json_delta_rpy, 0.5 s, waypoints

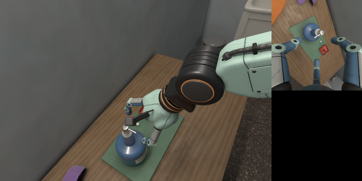R 489 -85 290, 48 -10 -87, 22 -95 23, 85, tips 0 -51 147, 44 25 147, -44 25 146. Camera 397 159 706, 26 -63 -73, -96 -26 -12

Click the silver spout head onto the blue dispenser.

{"arm": {"position": {"x": -47.8, "y": 6.7, "z": 14.7}, "rotation": {"roll": -2.8, "pitch": -17.9, "yaw": 0.4}, "grip": 0.75, "thumb": {"thumb_x": 0.0, "thumb_y": -10.2, "thumb_z": 0.0}, "index": {"index_x": 8.9, "index_y": 5.4, "index_z": 0.0}, "middle": {"middle_x": -10.0, "middle_y": 5.6, "middle_z": 0.1}}}
